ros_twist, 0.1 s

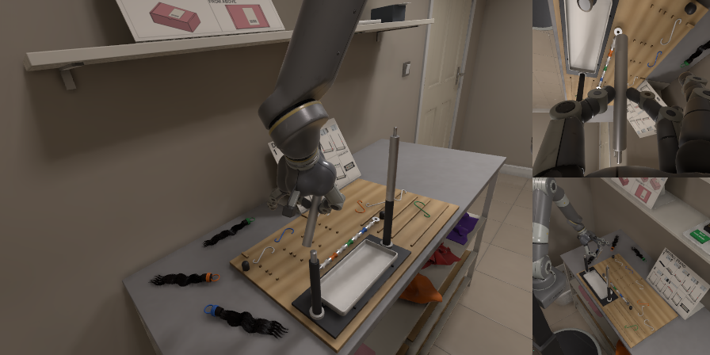R 525 30 257, 12 -50 -86, 99 0 13, 15, tips 0 -21 176, 30 95 177, 0 17 178, -30 97 176. Base. Camera 314 541 588, 49 -76 -42, -86 -49 -12

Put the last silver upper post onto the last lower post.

twist: {linear: {x: -0.059, y: 0.217, z: 0.161}, angular: {x: -0.95, y: 0.23, z: 0.10}}
gripper: {position: 0.000}
thumb: {thumb_x: 0.000, thumb_y: 0.000, thumb_z: 0.000}
index: {index_x: 0.000, index_y: 0.000, index_z: 0.000}
middle: {middle_x: 0.000, middle_y: 0.000, middle_z: 0.000}
ring: {ring_x: 0.000, ring_y: 0.000, ring_z: 0.000}
cmd_vel: {linear: {x: 0.000, y: 0.000}, angular: {z: 0.00}}
